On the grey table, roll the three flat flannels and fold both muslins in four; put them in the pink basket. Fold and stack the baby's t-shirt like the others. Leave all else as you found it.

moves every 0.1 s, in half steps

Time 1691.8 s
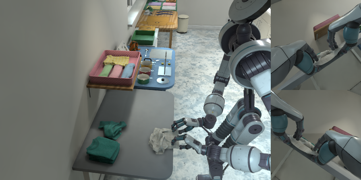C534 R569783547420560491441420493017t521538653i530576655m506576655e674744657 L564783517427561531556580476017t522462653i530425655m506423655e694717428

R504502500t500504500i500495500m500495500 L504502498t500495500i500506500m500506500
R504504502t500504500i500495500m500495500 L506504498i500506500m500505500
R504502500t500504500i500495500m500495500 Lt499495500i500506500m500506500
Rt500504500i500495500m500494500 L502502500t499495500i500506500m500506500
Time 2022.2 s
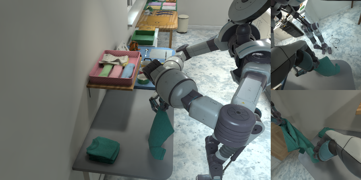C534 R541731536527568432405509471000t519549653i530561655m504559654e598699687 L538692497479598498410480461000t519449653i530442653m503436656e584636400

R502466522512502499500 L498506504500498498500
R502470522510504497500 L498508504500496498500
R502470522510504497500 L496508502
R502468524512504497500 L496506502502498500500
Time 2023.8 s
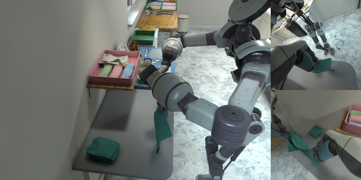C534 R542704552528583453404523483000t519550653i530561654m504559654e587675691 L536698500485599500412486455000t519449653i530442653m503436656e582638402

R501460508512502495500 L496508504502498498500
R501460508512502495500 L496508502502498498500
R499460510510500495500e476458494 L498506502502498498500
R501460508510500497500e476458494 L498506504502498498500
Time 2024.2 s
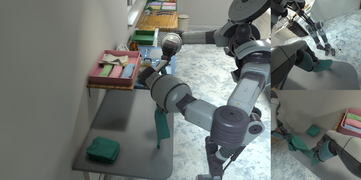C534 R542696554530586459405527486000t518550653i530561654m504560654e582668690 L536699500487599501412489453000t519449653i530442653m503436656e581639402

R501460508512502497500e477460490 L498506504502498498500
R503460508512502495500e477462488 L498508504502498496500
R501462508510502495500 L498506502
R500478506 L500508500500498498500
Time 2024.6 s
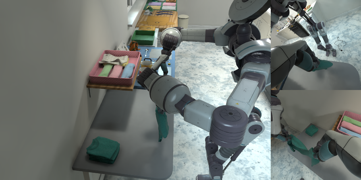C534 R542688556532588465405530490000t518550653i530561654m504560654e578660688 L536701501489599502413491452000t519449653i530442653m503436656e581639403

hold
R500498500502498500500
hold
hold
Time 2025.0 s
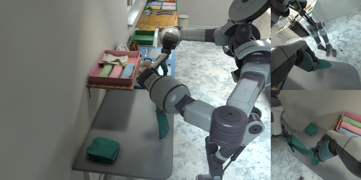C534 R542687556532588466405531490000t518550653i530561654m504560654e577659687 L536701501489599501413491452000t519449653i530442653m503436656e581639403

hold
hold
hold
hold
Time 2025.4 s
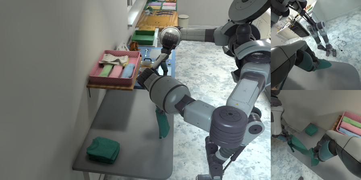C534 R542687556532588466405531490000t518550653i530561654m504560654e577659687 L536701501489599501413491452000t519449653i530442653m503436656e581639403

hold
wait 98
R513498513500502494500 L515498513500502498500
R528496524499502490500 L530494524502502498500
R538494531499502488500 L538492531502504498500
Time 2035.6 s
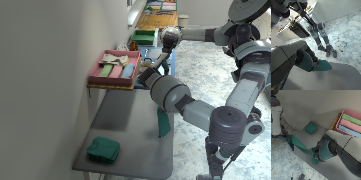C534 R546686559536587465407535491000t518550653i530561654m504560654e579659689 L539700504490599502412492452000t519449653i530442653m503436656e580640403

R538494533499500488500 L538492529502504498500
R536494532499500486500 L538494529e492494507
R534496532499500486500 L536496528502504498500
R534496530499500486500 L536496528502504498500
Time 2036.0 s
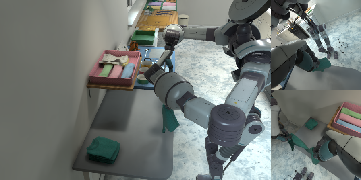C534 R554685566543583464410543491000t518550653i530561654m504560654e584658695 L547699510491600503411493455000t519449653i530442653m503436656e579639404

R536500530499502488500 L538500527502504496500
R536504528497502488500 L538502525502502496500
R536510528497502488500 L536508524502500496500
R536514526497502488500 L536512524502500496500
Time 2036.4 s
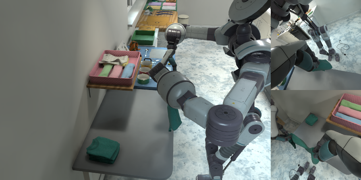C534 R561686571549579462414550491000t518550653i530561654m504560654e592659701 L555700515493600504410496456000t519449653i530442653m503436656e578640405

R536514524495502488500 L536514524502500496500
R534516524495504488500 L536514522504500496500
R536518524495504488500 L536516522
R534520522497502490500 L534520522502500496500e492504505
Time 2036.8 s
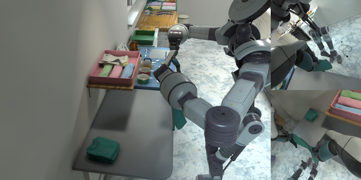C534 R569689576554573458417556492000t518550653i530561654m504560654e600661706 L562703520496600505410498456000t519449653i530442653m503436656e577642406

R528526522497502490500 L529524520502500496500
R519532519498502496500e538504521 L519530515
R513540515498500502500 L513540511502500496500
R509546509498500506500 L507546510504500496500
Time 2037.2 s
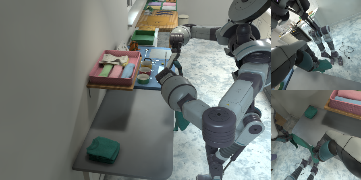C534 R573696579555572457418557491000t518550653i530561654m504560654e608662711 L566710523498600506410501456000t519449653i530442653m503436656e575644407

R503550510498500506500 L503550508
R497550508498500506500 L496550506502500498500
R493548509501500508500 L492548507
R482542507503500514500 L482542505502500498500e489512511
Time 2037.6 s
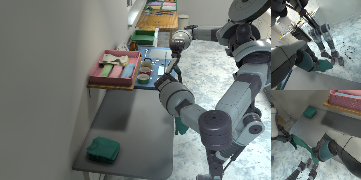C534 R572706581551575457415553491000t518550653i530561654m504560654e614666712 L565720525500600507410503456000t519449653i530442653m503436656e574649409

R474534508504498522500 L476534506
R466528506504498526500 L466528504502500498500
R462526505506498526500 L464528504
R460526505506498526500 L462526505
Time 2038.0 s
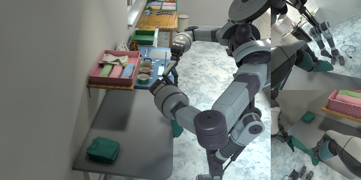C534 R564713582538583461408538491000t518550653i530561654m504560654e615669712 L559726526502600508410505456000t519449653i530442653m503436656e571651412

R460526505506496526500 L462526505500500500500
R462528507506498526500 L462524505
R462526505506500524500e504510500 L464522504500500500500
R462526505506500524500 L466520504
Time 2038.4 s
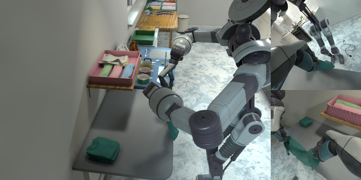C534 R556718583525590465403523490000t518550653i530560654m504560654e616672712 L551731527502600508410506456000t519449653i530442653m503436656e567654415

R460524505506498524500 L466520504500500500500
R462526505506498522500 L464522504e483506517
R462526505506500522500 L464522504e481504519
R464526504504500522500 L464522506500500500500e483506519
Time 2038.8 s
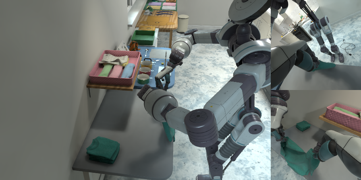C534 R547724584511594468401508490000t518550653i530560654m504560654e616675711 L544735528503600508410506456000t519449653i530442653m503436656e564655419

R464528506506500522500 L464522504e485510517
R464526506506500524500 L464520504502500500500e485510517
R466526504506500522500 L468520504
R476516504503500514500 L478512504
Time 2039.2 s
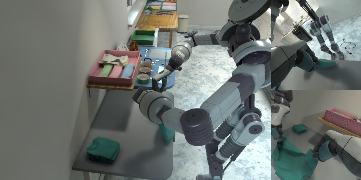C534 R540729586498596472401494489000t518550653i530560654m504560654e617679709 L537739528504599509410507456000t519449653i530442653m503436656e561658422

hold
hold
hold
R502500500500500502500
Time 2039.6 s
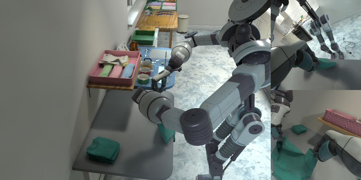C534 R539729586496596472401493489000t518550653i530560654m504560654e617680709 L537740529503600509410507456000t519449653i530442653m503436656e560658423

R500500500
hold
hold
hold
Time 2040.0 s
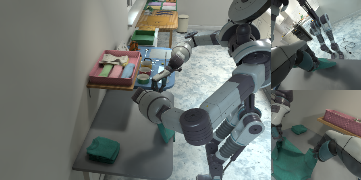C534 R539729586496596472401493489000t518550653i530560654m504560654e618680709 L537740529503600509410507456000t519449653i530442653m503436656e560658423

hold
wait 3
R498502500 L498500500
R486512501500500504500 L490510501
R474524504501500508500 L480522503500498498500
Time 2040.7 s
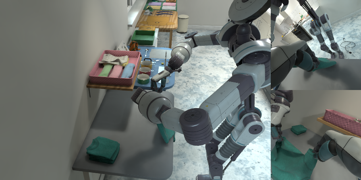C534 R537731586494596472401491490000t518550653i530560654m504560654e618681709 L536741529503600509410507456000t519449653i530442653m503436656e560658423

R466530504501500512500 L474530504
R464530506503502512500 L472528506
R466530504503502514500e499516492 L474526506502498500500
R468532506503502512500e501516492 L474528504
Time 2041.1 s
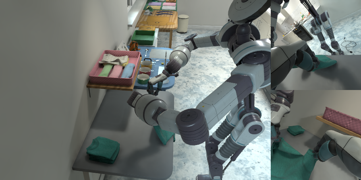C534 R530737587486596474402483490000t518550653i530560654m504560654e618684707 L530747530505599510411509455000t519449653i530442653m503436656e558661427

R466530504501500512500e503520492 L474528502500498500500
R464530504501500512500e503524490 L474528504500498498500
R466532504501500514500e503524490 L474528506
R466532506501502514500 L474528504
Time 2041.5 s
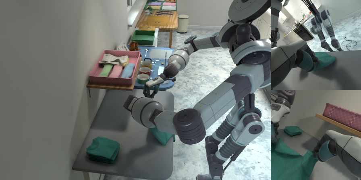C534 R522743588478594475404475490000t518550653i530560654m504560654e618689705 L525752531506599510412510454000t519449653i530442653m503436656e556665431

R466530506503502514500 L474526504500498500500
R468530504503500512500 L476526506502498500500
R466530504501500510500 L474526506502498500500e489508521
R466532504501502508500 L476528504500498500500
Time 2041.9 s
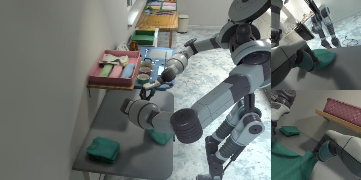C534 R515749589471593476406468490000t518550653i530560654m504560654e618693702 L520758532507599511412511453000t519449653i530442653m503436656e554668435

R466532506500502506500 L476526504500496500500
R468532504500500506500 L478528504500496498500
R466530504500500506500 L478524504
R466530504502500506500 L476522506502496500500
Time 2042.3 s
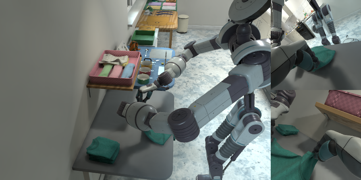C534 R508756590468592477407465490000t518550653i530560654m504560654e617697699 L515763533507599511414512451000t519449653i530442653m503436656e552670439

R466530506502502506500e491516485 L476526504
R468530504500502506500e491516485 L476528504500496500500
R466530506500502506500 L476526504500498500500
R466532504500500506500 L476524504500496500500
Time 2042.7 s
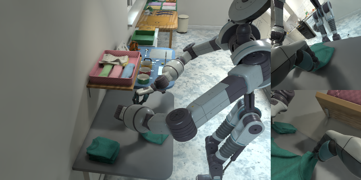C534 R501762591464591478408462491000t518550653i530560654m504560654e615701696 L510768533508599512415513449000t519449653i530442653m503436656e550674443

R466530504500500506500 L478524506502496500500
R468528504500500506500 L478524506502496500500
R468528506502502502500 L480522503500496500500e491508521
R468528504502502498500 L480518503500496500500e489506521
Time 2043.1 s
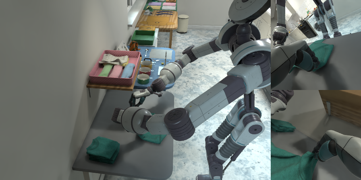C534 R494768592463590479409460491000t518550653i530560654m504560654e614705692 L506773534508599513417514447000t519449653i530442653m503436656e549677447

R466526504504502496500 L478516506500496500500
R468528504504500496500 L482520505500494500500
R466526504504500496500 L482518505
R466524504502502496500 L480514503500494502500
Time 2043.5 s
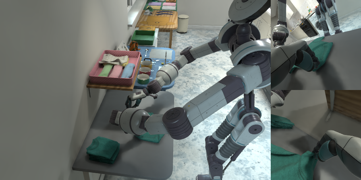C534 R488774593465592481408463490000t518550653i530560654m504560654e608705688 L502776536508599514418514444000t519449653i530442653m503436656e548679451

R468526502502502496500e471498482 L480514505
R470526504504502496500 L482516503500494500500
R478514504 L488510505
R492506501
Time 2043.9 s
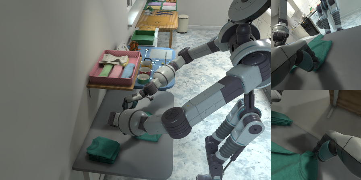C534 R483778593468593483407466491000t518550653i530560654m504560654e603705685 L499779536508599514420515442000t519449653i530442653m503436656e547681454

hold
hold
hold
hold
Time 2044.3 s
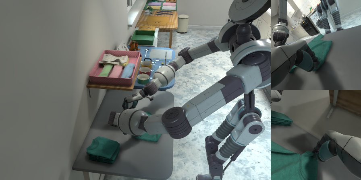C534 R483778594467593483407465491000t518550653i530560654m504560654e603705685 L499779536507599514420514442000t519449653i530442653m503436656e547681454

hold
hold
hold
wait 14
L500502500
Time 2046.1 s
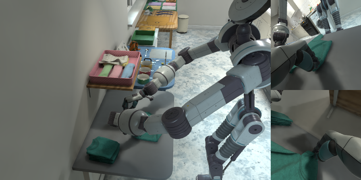C534 R483778594467593483407465491000t518550653i530560654m504560654e603705685 L499779536507599514420514442000t519449653i530442653m503436656e547681454

L500502498t506473489i498514493m504512493
Lt504487495i499500499m503504496
L500498496t502497499i499496500m502501497
L498496498t501504501i499492501m501498498
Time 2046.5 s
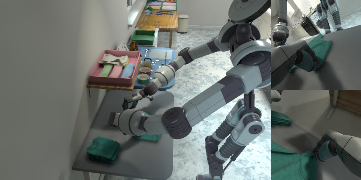C534 R483778594467593483407465491000t518550653i530560654m504560654e603705685 L499779536507599514420514442000t520448652i531437654m505433656e547681454

L498492498t502503501i500496500m501501498
L498484496500498500500t502506500i500494500m501498498
L498478494498496500500t501503500i499498500m500499499
L495470492498492502500t500505500i499495500m500495499e502476476
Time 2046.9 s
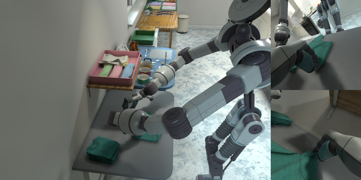C534 R483778594467593483407465491000t518550653i530560654m504560654e603705685 L498776535507599513421514440002t522454653i530431654m506431654e548679452

L495468490498488502500t500506500i500493500m500493500
L497476490t500508500i500491500m500491501
Lt500510500i500490500m500490501
L500500500500500500500t500510500i500490500m500490500
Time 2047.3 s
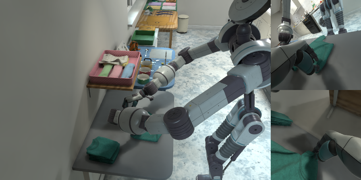C534 R483778593467593483407465491000t518550653i530560654m504560654e603705685 L498772534505599513424512436021t522463653i530422654m506421654e548676448

Lm500494500
hold
hold
hold
hold
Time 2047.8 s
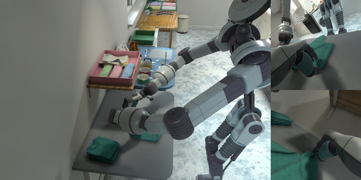C534 R483778594467593483407465491000t518550653i530560654m504560654e603705685 L498772534505599513424512436034t522469653i530415654m506415654e548676448

hold
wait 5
L500488494498486500500t500503500i500497500m500497500
L501478486496474500500t500506500i500494500m500494500
L501468480494468502500t500505500
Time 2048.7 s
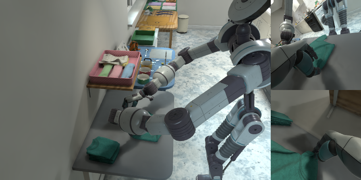C534 R483778594467593483407466491000t518550653i530560654m504560654e603705685 L497769533504599511430511430039t521472653i530412654m506412654e550675444

L503470482496468502500e522472448
L501470484496466502500
L501470484496466500500
L501472484496468500500
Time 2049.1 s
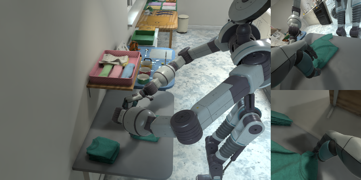C534 R483778594467593483407465491000t518550653i530560654m504560654e603705685 L498763529501600508448507415045t521474653i530409654m506409654e555669434

L503474482496468500500t500502500i500499500m500498500
L505478480496468500500t500503500i500498500m500497500
L509480479498468500500m500498500e529474458
L511484479498468498500e529474458
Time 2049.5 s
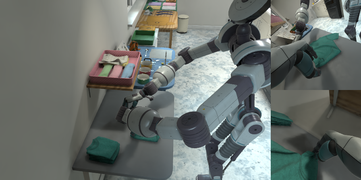C534 R483778594467593483407466491000t518550653i530560654m504560654e603705685 L498759525499600505469504405049t521477653i530407654m506407654e560664426

L510486477498466498500e529476460
L512490477498466498500
L511486479500468500500
R500498500 L511486479500468500500
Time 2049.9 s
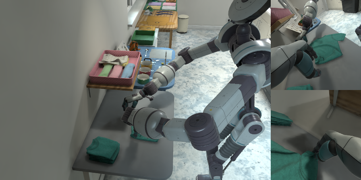C534 R483778594467593483407465491000t518550653i530560654m504560654e603705685 L501756521499600503492503400050t521477653i530407654m506407654e566660418

L512490477498468498500
L510486477498468498500
L511488479498468498500e526472472
L511486479498468500500e524470474
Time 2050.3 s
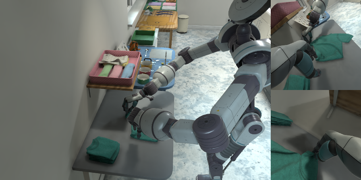C534 R483778594467593483407465491000t518550653i530560654m504560654e603705685 L503754516500600501515501401050t521477653i530407654m506407654e572655411

L511488481498470500500
L507492485498480500500
hold
L500500500
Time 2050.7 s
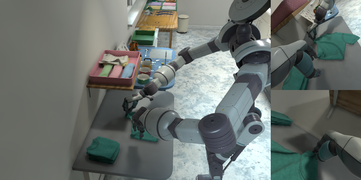C534 R483778593467593483407465491000t518550653i530560654m504560654e603705685 L505752513500600500530500405050t521477653i530407654m506407654e575652408

hold
hold
hold
hold
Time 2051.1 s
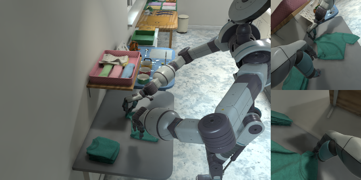C534 R483778594467593483407465491000t518550653i530560654m504560654e603705685 L504752513500600500529500404050t521477653i530407654m506407654e575652408

hold
hold
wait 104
L515512513500506500500t500499500i500499500
L528524526500512500500t500495500i500502500m500501500
